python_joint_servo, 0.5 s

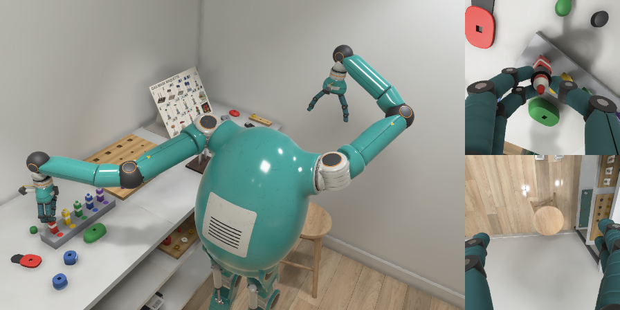R joints 116 51 -52 99 119 -115 -6, 361 -90 1233, 0 0 -100, 0 100 0, 126, tips 0 -75 146, 12 74 147, -12 74 147. L joints -63 21 86 57 -109 95 -78, -448 590 893, 1 0 -100, 82 58 1, 12, tips 0 16 145, 12 -18 147, -12 -9 146. Torso joints 474. Base. Camera -1047 -433 1896, 74 39 -55, 52 -85 9
right.servo_j([2.021, 0.897, -0.899, 1.728, 2.077, -2.015, -0.097])
right.gripper.move(0.126)
right.move_thumb(0.000, -0.075, 0.146)
right.move_index(0.012, 0.074, 0.147)
right.move_middle(-0.012, 0.074, 0.147)
left.servo_j([-1.108, 0.363, 1.502, 1.000, -1.899, 1.655, -1.368])
left.gripper.move(0.012)
left.move_thumb(0.000, 0.016, 0.145)
left.move_index(0.012, -0.018, 0.147)
left.move_middle(-0.012, -0.009, 0.146)
torso.move(0.474)
base.move(0.000, 0.000, 0.000)

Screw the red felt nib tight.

right.servo_j([2.017, 0.896, -0.901, 1.727, 2.075, -2.014, -0.099])
left.servo_j([-1.149, 0.360, 1.427, 1.013, -1.822, 1.609, -2.378])
left.gripper.move(0.000)
left.move_thumb(0.000, 0.005, 0.140)
left.move_index(0.012, -0.005, 0.143)
left.move_middle(-0.012, -0.002, 0.143)
